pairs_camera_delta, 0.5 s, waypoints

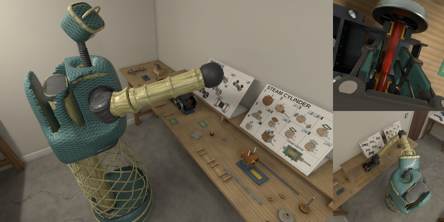R 160 -59 1431, 35 64 68, 48 50 -72, 34. Base. Camera 883, -4 -80 -60

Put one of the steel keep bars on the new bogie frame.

position x=-8 y=-118 z=-88 rotation rx=-1.6 ry=-6.3 rz=+7.6 | base forward=+0 left=+0 turn_left=+0.0
